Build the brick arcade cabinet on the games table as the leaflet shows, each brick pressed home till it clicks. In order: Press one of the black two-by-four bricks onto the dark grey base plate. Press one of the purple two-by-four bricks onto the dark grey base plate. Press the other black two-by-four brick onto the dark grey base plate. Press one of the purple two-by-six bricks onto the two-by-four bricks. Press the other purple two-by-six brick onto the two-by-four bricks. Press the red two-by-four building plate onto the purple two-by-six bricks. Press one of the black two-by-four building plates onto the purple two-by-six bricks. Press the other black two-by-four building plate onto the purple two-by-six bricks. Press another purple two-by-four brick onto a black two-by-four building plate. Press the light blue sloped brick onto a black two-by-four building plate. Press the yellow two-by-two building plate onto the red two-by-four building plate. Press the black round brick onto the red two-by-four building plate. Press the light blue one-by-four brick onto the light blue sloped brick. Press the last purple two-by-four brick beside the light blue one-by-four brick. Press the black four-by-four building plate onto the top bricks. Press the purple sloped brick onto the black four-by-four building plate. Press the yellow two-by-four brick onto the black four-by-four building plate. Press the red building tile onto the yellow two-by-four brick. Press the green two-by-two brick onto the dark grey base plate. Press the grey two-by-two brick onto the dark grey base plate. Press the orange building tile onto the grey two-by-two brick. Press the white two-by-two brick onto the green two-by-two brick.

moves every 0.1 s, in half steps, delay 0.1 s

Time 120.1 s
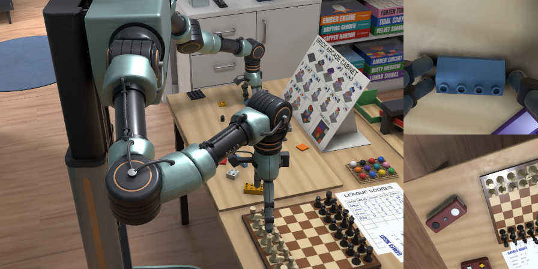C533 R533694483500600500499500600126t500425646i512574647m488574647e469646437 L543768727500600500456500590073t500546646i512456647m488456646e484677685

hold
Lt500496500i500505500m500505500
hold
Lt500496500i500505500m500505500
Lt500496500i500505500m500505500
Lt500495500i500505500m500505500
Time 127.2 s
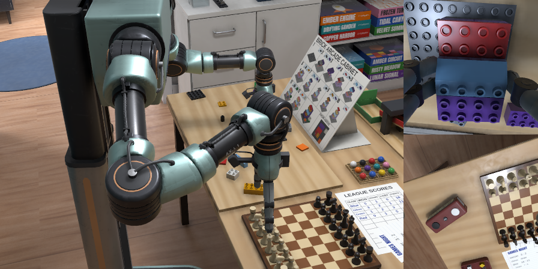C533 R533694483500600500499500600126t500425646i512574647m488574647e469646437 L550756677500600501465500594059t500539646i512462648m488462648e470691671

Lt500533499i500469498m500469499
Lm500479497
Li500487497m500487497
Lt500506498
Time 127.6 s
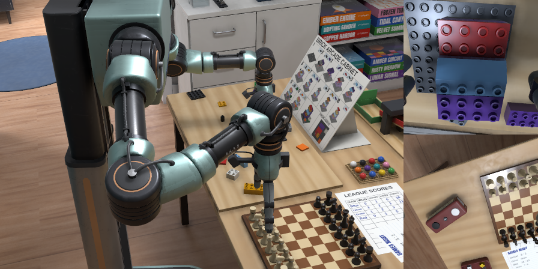C533 R533694483500600500499500600126t500425646i512574647m488574647e469646437 L550756677500600501465500594123t500571647i512432648m488431648e470691671

Li500496499
L497496500t500493499i500509500m500508500
L497492500t500488500i500512500m500512500
L498486501i500511500m500511500
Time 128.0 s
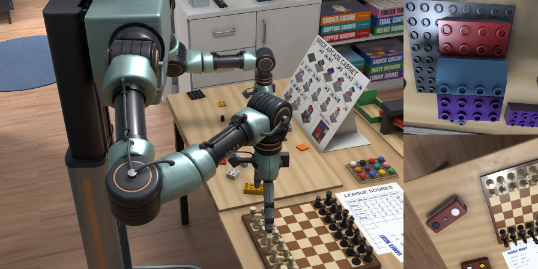C533 R533694483500600500499500600126t500425646i512574647m488574647e469646437 L550755676500600501465500594121t500570646i512432647m488432647e470691671

L498480501t500491499i500510499m500510499
L497478505t500493499i500511499m500510499
L492478512t500494500i500511500m500511500
L487480518t500494500i500512499m500512500
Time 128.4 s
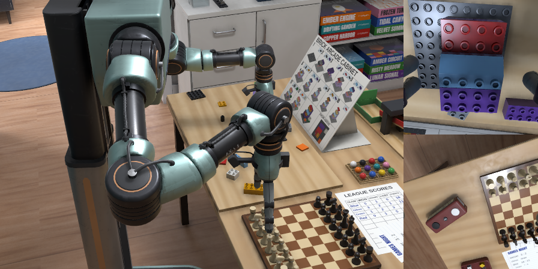C533 R533694483500600500499500600126t500425646i512574647m488574647e469646437 L549751677500600501465500594095t500558645i512447646m488446646e469689674

L480486526500502500500t500493500i500513494m500512495
L476494534500504500500t500492500i500512490m500512491
L474500538500504500500t500491500i500513486m500513485
L473504542500504500500t500491496i500511489m500512488
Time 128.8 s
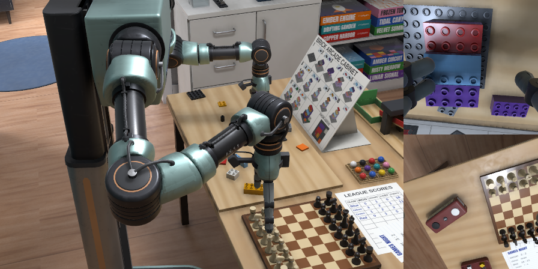C533 R533694483500600500499500600126t500425646i512574647m488574647e469646437 L546749683501600501467499594071t500550646i512463639m488462640e465685681

L471506544500504500500t500491493i500511494m500511493
L471508544500504500500t500491489i500510498m500510498
L469510545500504500500t500488487i500505499m500506499
L468510543500504500500t500489491i500505500m500505500
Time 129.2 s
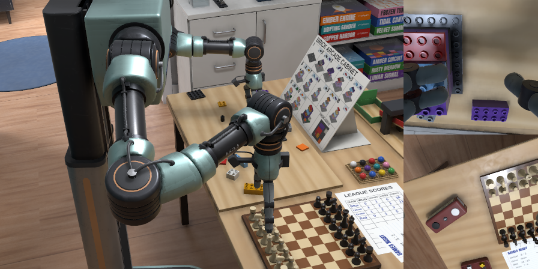C533 R533694483500600500499500600126t500425646i512574647m488574647e469646437 L540751692500600501470499595045t500538637i512476631m488475631e461679688

L470510542500504500500t500491495m500504500
L471510544499504498500t500494498i500503500
L471512544499504498500t500495500
L470512542500504500500t500496500i500500499
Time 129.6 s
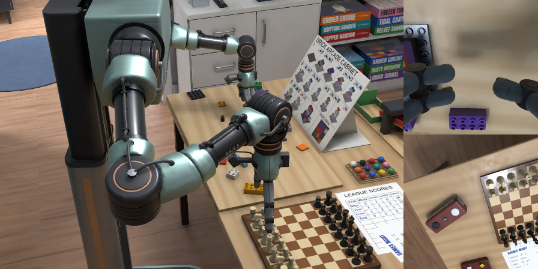C533 R533694483500600500499500600126t500425646i512574647m488574647e469646437 L534754701501600500473500596030t500527629i512479631m488480631e457672693

L470510542500504500500t500495499i500502499m500502499
L471510541500504500500t500497500i500501500m500500499
L470510542500506500500t500498499i500502500m500502499
L471510544t500496498i500504499m500504499
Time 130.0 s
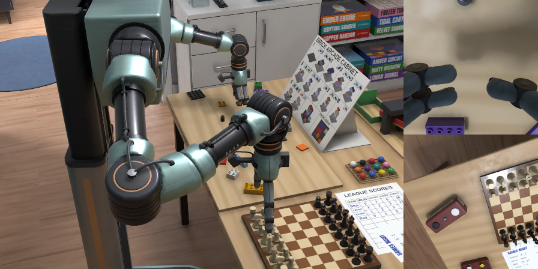C533 R533694483500600500499500600126t500425646i512574647m488574647e469646437 L528756710501600500476500597024t500522629i512481630m488481630e455667697

L471510544500504500500t500499501i500499501m500499501
L471510544500504500500t500500501i500498501
L470510542500504500500
L471510541500504500500i500499500
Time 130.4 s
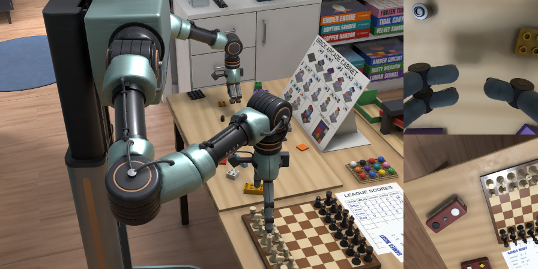C533 R533694483500600500499500600126t500425646i512574647m488574647e469646437 L522759719500600500479500598023t500520629i512481631m488481631e454664699

L473510537500504500500
L475508533500504500500
L477508532
L481506528501502502500
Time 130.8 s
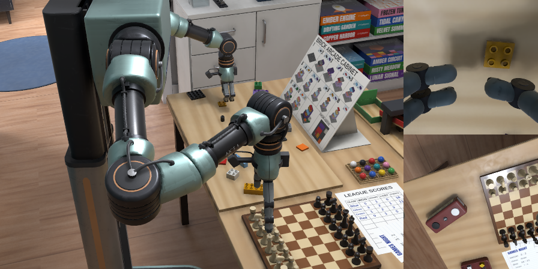C533 R533694483500600500499500600126t500425646i512574647m488574647e469646437 L517761727500600499482501598023t500521629i512480631m488480631e453662700

L485504522500502500500
L488502517500502500500
L488502514
L493502508
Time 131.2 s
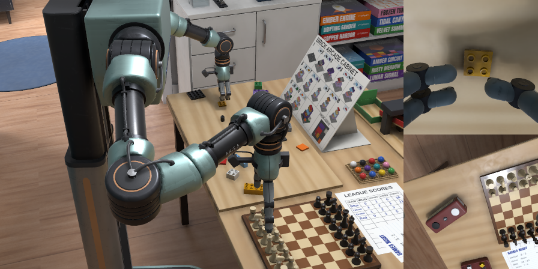C533 R533694483500600500499500600126t500425646i512574647m488574647e469646437 L514762732500600500483500599023t500521629i512480631m488480631e454663700

L495500504
hold
hold
hold
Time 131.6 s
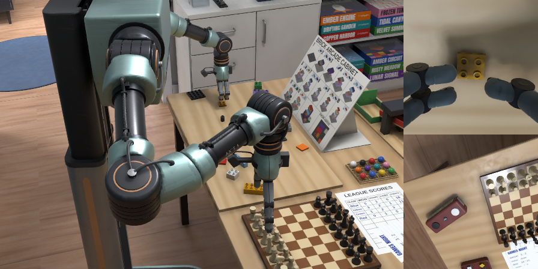C533 R533694483500600500499500600126t500425646i512574647m488574647e469646437 L513763733500600500483500599023t500521629i512480631m488480631e454663700

L499516498502502499500
L499532498
L499532498
L499524498
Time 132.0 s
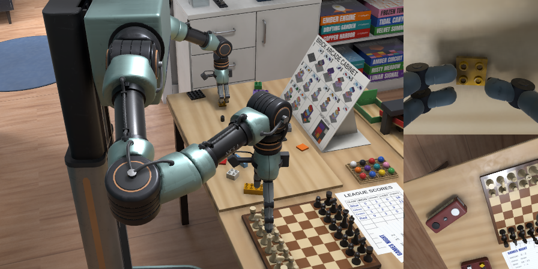C533 R532694483500600500499500600126t500425646i512574647m488574647e469646437 L513768732500600500484500599023t500521629i512480631m488480631e455668697

L499512498
hold
hold
L497500500t500495500i500504500m500504500
L497502500i500505500m500505500
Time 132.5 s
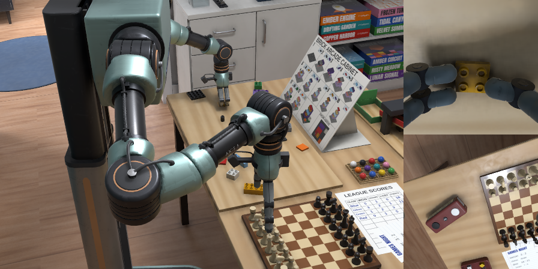C533 R532694483500600500499500600126t500425646i512574647m488574647e469646437 L513770732500600500484500599022t500520629i512481631m488481631e456669696

L499504498t500495500i500505500m500505500
Lt500501500i500501500m500501500
L499504498t500499499i500502499m500502499
Lt500498498i500503498m500503498
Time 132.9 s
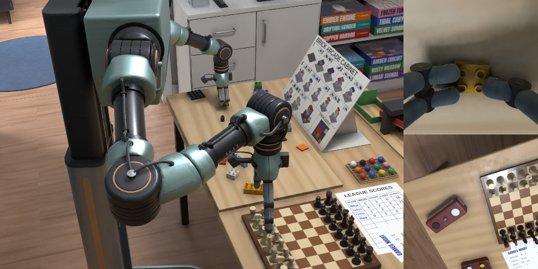C533 R532694483500600500499500600126t500425646i512574647m488574647e469646437 L513770732500600501484500599018t500519629i512483631m488483631e456670696

hold
L498500501
L498494501t500498500
L498486501
L497478500t500498500i500502499m500502499
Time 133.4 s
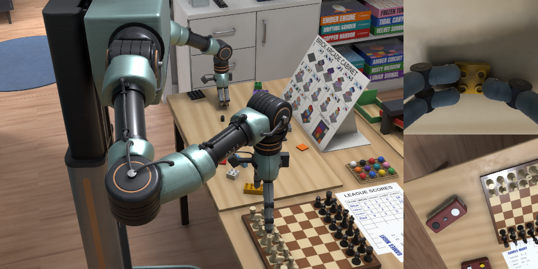C533 R533694483500600500499500600126t500425646i512574647m488574647e469646437 L513769732500600500484500599015t500517628i512485630m488485630e456669696

L499474498t500498500m500502500
L502470493t500496501i500504501m500504501
L507468484
L514466463500498500500t500496501i500504501m500504501
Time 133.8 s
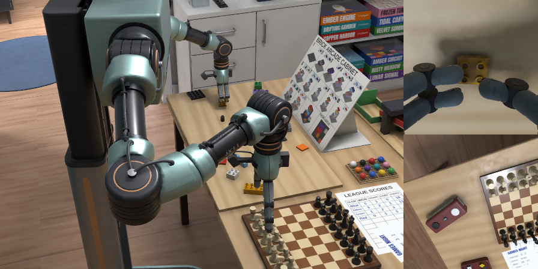C533 R532694483500600500499500600126t500425646i512574647m488574647e469646437 L514764732500600500484500599010t500514629i512487630m488488630e453663700

L523468446500494500500t500496500i500505500m500505500
L516480459t500496500i500505500m500505500
L506492482t500496500i500505500m500505500
Lt500496500i500504500m500504500
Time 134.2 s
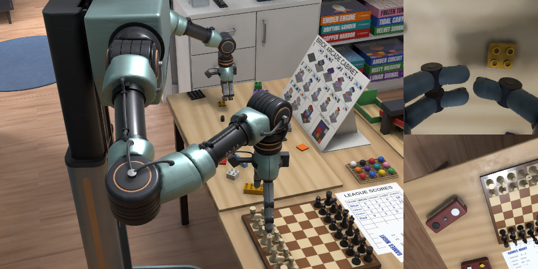C533 R533694483500600500499500600126t500425646i512574647m488574647e469646437 L517759723500600501481499598000t500510629i512492631m488493631e452661701

Lt500496500i500503500
Lt500500499i500501499m500501499
Lt500503499i500498499m500498499
Lt500509501i500492500m500492500
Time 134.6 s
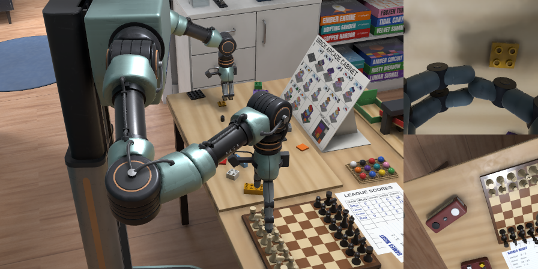C533 R533694483500600500499500600126t500425646i512574647m488574647e469646437 L518759723500600501481499598000t500507629i512495630m488495630e452661701

Lt500512502i500486501m500486501
Lt500511502i500487501m500487501
Lt500507500m500491500
hold
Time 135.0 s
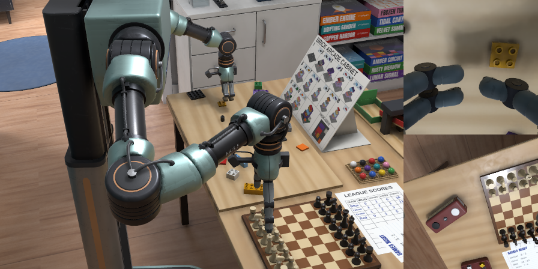C533 R533694483500600500499500600126t500425646i512574647m488574647e469646437 L518759723500600501481500598019t500519631i512483631m488483631e452661701

Lt500501499
hold
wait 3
L493500508
L489504519
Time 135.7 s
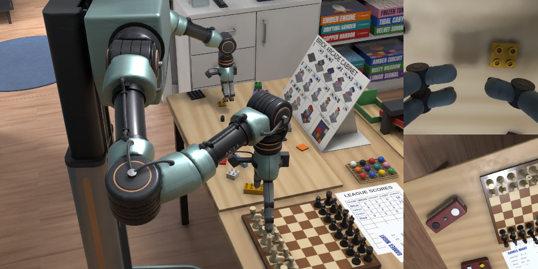C533 R533694483500600500499500600126t500425646i512574647m488574647e469646437 L517759724500600501481500598024t500521630i512480631m488480631e452661701

L484508531500502500500
L482512535
L482510532500502500500
L484508525
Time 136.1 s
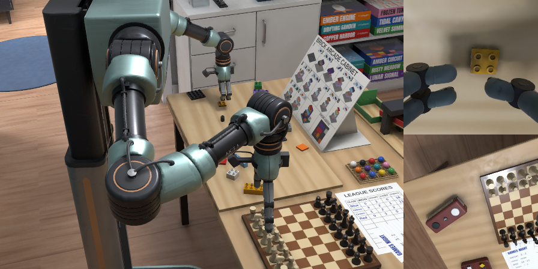C533 R533694483500600500499500600126t500425646i512574647m488574647e469646437 L514762731500600500482500598024t500521630i512480631m488480631e453662701

L491504515
hold
hold
hold
L498514501
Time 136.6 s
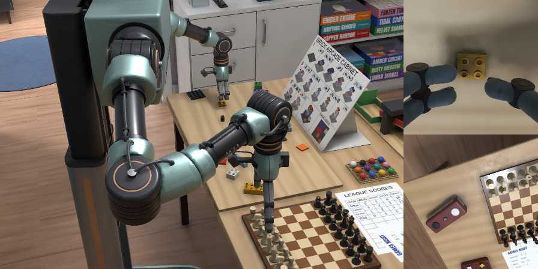C533 R533694483500600500499500600126t500425646i512574647m488574647e469646437 L513763733500600500483500598024t500521630i512480631m488480631e453662700

L498530501
L499534498
L499524498500502500500
L499512498
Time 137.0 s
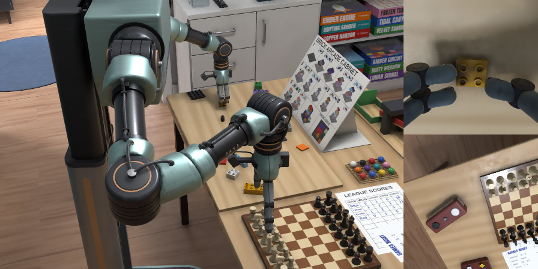C533 R533694483500600500499500600126t500425646i512574647m488574647e469646437 L513768733500600500483500598024t500521630i512480631m488480631e456669696

hold
hold
hold
L498502501t500494500i500505500m500505500
L498504501500498500500
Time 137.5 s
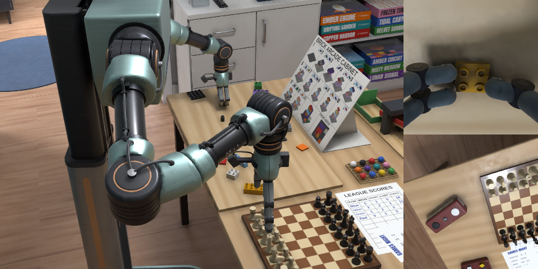C533 R532694483500600500499500600126t500425646i512574647m488574647e469646437 L513769733500600500483500599023t500521630i512480631m488480631e456669696

L499504498i500505500m500505500
L499502498t500500499i500501499m500501499
Lt500498498i500503498m500502498
Lt500497497m500503498
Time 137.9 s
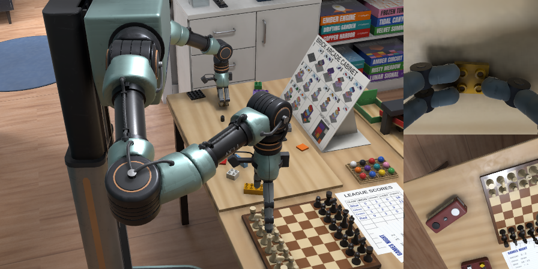C533 R532694483500600500499500600126t500425646i512574647m488574647e469646437 L513770733500600500483500598018t500518630i512483631m488483631e457670695

hold
hold
L498492501
L498484501
L500478500
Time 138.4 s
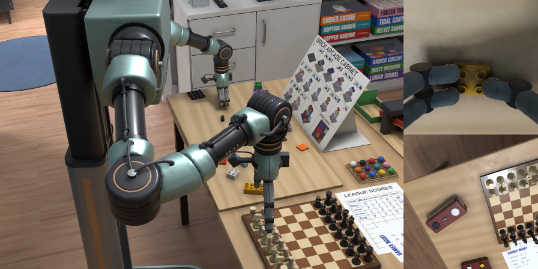C533 R533694483500600500499500600126t500425646i512574647m488574647e469646437 L513769733500600500483500598018t500518629i512483631m488483630e456669696

L499474498
L501472492
L505468483
L515466465500496500500
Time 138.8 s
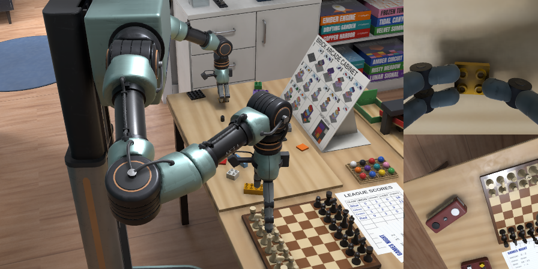C533 R532694483500600500499500600126t500425646i512574647m488574647e469646437 L514764732500600500483500598018t500518629i512483631m488483630e454664699

L525466444500494500500
L536472423499494498500
L542476408499494498500
L544480401500492500500
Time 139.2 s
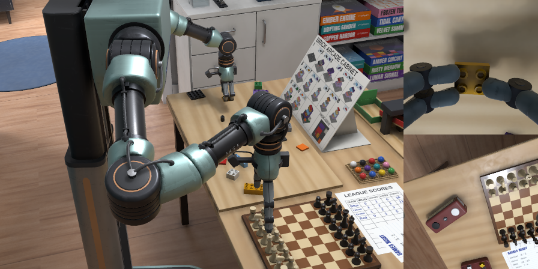C533 R532694483500600500499500600126t500425646i512574647m488574647e469646437 L520758719500600500479500598018t500518629i512483631m488483630e452662700

L544482398500492500500
L547484398500492500500
L545484400500492500500
L547482401500492500500
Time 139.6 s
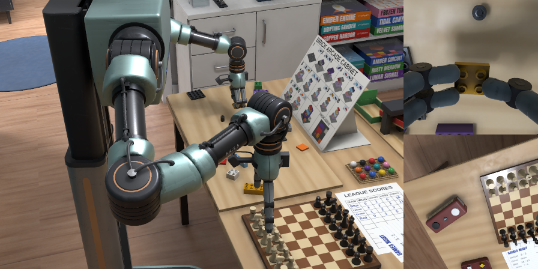C533 R532694483500600500499500600126t500425646i512574647m488574647e469646437 L530755698500600501473499596018t500518629i512483631m488483630e454674692

L545482400497492500500
L542484408497492500500
L536488420500494500500
L528490439500496500500t500498499i500502499m500502500
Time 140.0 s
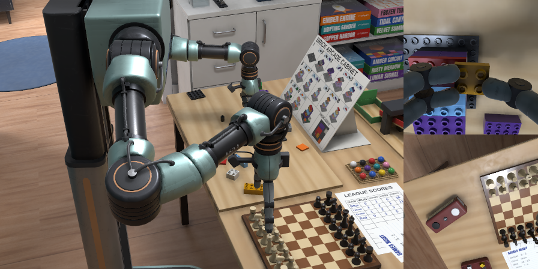C533 R533694483500600500499500600126t500425646i512574647m488574647e469646437 L539752678500600500467500595018t500518629i512483631m488483630e461687677

L519492457500496500500
L508496478
L501498492
hold
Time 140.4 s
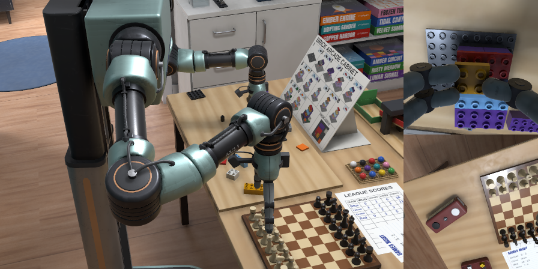C533 R533694483500600500499500600126t500425646i512574647m488574647e469646437 L543750670500600500465500594018t500518629i512483631m488483631e463691671

hold
L498504501500500497500
L496510501501500494500
L496516501501500494500
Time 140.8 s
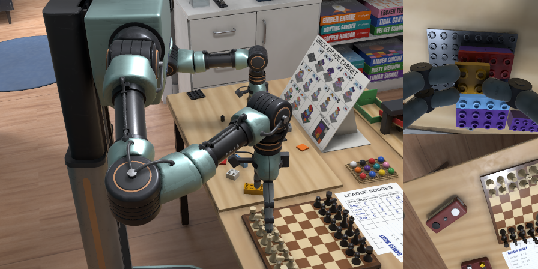C533 R533694483500600500499500600126t500425646i512574647m488574647e469646437 L543751670501600500465500594018t500518629i512483631m488483631e462691671

L498516501
L500516500
L500516500
L498514501
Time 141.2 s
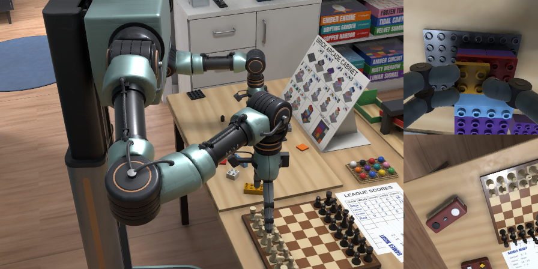C533 R532694483500600500499500600126t500425646i512574647m488574647e469646437 L543755670503600501465501594018t500519629i512483631m488483631e462692670

L498510501
L498512501
L498514501
L498520501m500502499
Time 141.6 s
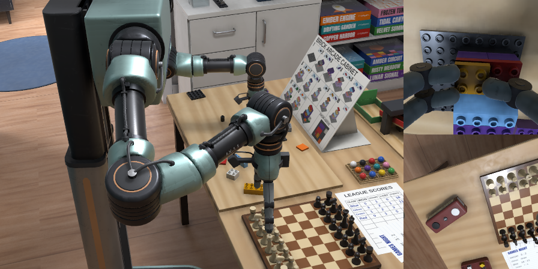C533 R532694483500600500499500600126t500425646i512574647m488574647e469646437 L543757670503600501465501594019t500519629i512483630m488483631e462692669

L498526501t500497499m500502499
L497522502496500498500
L497518502493500498500t500496500i500503501m500502500
L497508502496500501500i500503501
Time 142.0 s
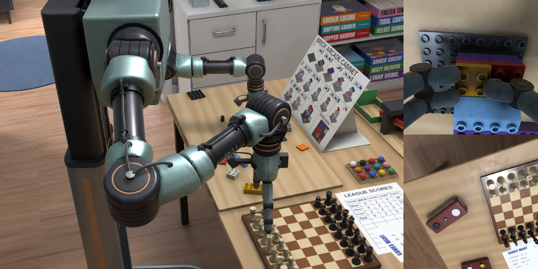C533 R532694483500600500499500600126t500425646i512574647m488574647e469646437 L543758670505600500466502594019t500519628i512483629m488483629e462692669

L497496502502500503500
L498496501
L498498501503500500500
Li500503499
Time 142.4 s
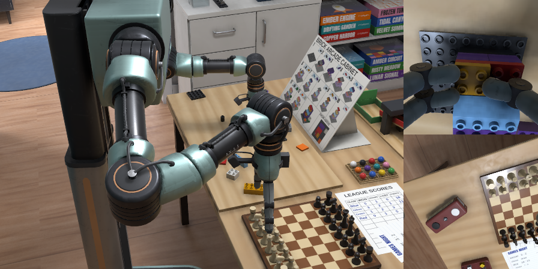C533 R533694483500600500499500600126t500425646i512574647m488574647e469646437 L543758670503600500465501594019t500519629i512483630m488483630e462692669

L498498501t500496498m500503499
Lt500498498i500502499m500502499
L498496501t500499500i500501500m500501500
L497494500t500501500i500499500m500499500
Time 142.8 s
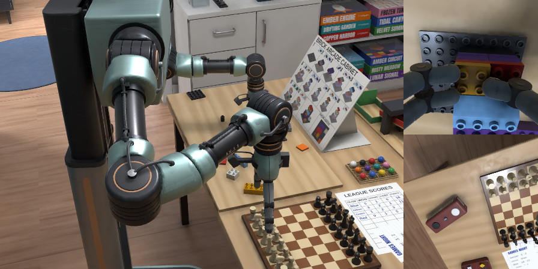C533 R533694483500600500499500600126t500425646i512574647m488574647e469646437 L543758670503600501465501594019t500519630i512483630m488483630e462692669

L497494500t500502500i500497500m500497500
L497494500t500504500i500496500m500496500
L498494501t500503500
L498492501
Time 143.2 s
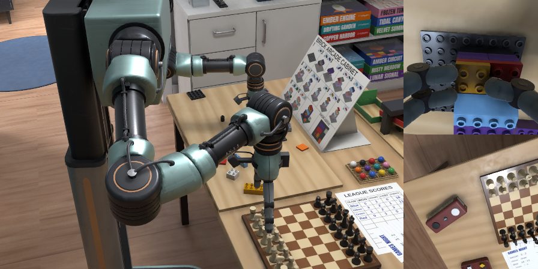C533 R533694483500600500499500600126t500425646i512574647m488574647e469646437 L543757670503600501466501594025t500522630i512480631m488480631e462692669

L497484502
L490476510500498500500
L473484527500490500500
L455496546498482501500
